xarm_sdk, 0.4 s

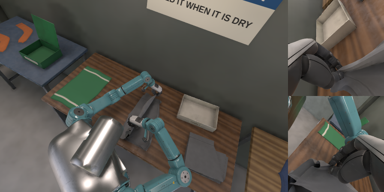R 333 76 235, -6 20 -98, -28 94 21, 0, tips 16 45 122, 22 58 125, 5 53 123. L 680 230 127, 7 7 -99, -70 71 0, 0, tips 16 -43 122, 21 -57 125, 5 -55 124. Base. Camera 66 -250 1166, 41 41 -81, 79 -60 10
right.set_servo_cartesian([333.4, 75.7, 234.7, 168.0, 0.1, -163.4])
right.set_gripper_position(0)
right.move_thumb(16.2, 44.7, 121.8)
right.move_index(21.8, 57.6, 125.0)
right.move_middle(4.6, 53.3, 122.8)
left.set_servo_cartesian([680.2, 229.7, 127.2, 179.9, 6.0, -135.3])
left.set_gripper_position(0)
left.move_thumb(15.9, -43.0, 121.5)
left.move_index(21.5, -56.6, 124.8)
left.move_middle(5.2, -55.5, 123.9)
base.move(0.0, 0.0, 0.0)

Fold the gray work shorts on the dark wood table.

right.set_servo_cartesian([333.3, 75.8, 234.9, 168.0, 0.1, -163.4])
right.move_thumb(20.2, 74.6, 104.2)
right.move_index(19.3, 32.8, 112.8)
right.move_middle(4.7, 45.6, 118.6)
left.set_servo_cartesian([680.1, 229.9, 127.3, 179.9, 6.0, -135.2])
left.move_thumb(19.7, -72.0, 105.3)
left.move_index(19.2, -32.5, 112.7)
left.move_middle(4.9, -46.2, 119.1)
